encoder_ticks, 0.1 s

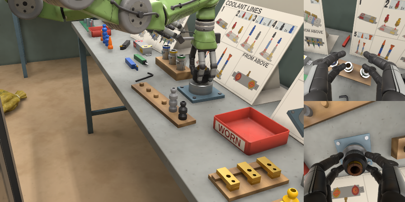R joints -22 22 30 48 138 122 80, 565 1 73, 0 0 -100, 16 99 0, 51, tips 18 -34 147, 18 33 146, -18 34 147, -18 -34 147. L joints -8 -51 77 70 138 54 -70, 562 218 159, 79 23 -57, 29 -96 0, 42, tips 18 29 146, 18 -29 147, -18 -29 147, -18 29 147. Torso joints 822. Base. Camera 63 -880 456, 31 84 -43, 94 -35 0
1793,2294,2385,2589,3613,3439,2953,51,18,-34,147,18,33,146,-18,34,147,-18,-34,147,1959,1473,2924,2840,3615,2667,1252,42,18,29,146,18,-29,147,-18,-29,147,-18,29,147,822,0,0,2048

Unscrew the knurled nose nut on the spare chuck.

1793,2293,2388,2587,3613,3440,2935,36,18,-29,146,18,26,145,-18,27,146,-18,-27,146,1958,1473,2924,2840,3614,2667,1252,42,18,29,146,18,-29,147,-18,-29,147,-18,29,147,822,0,0,2048
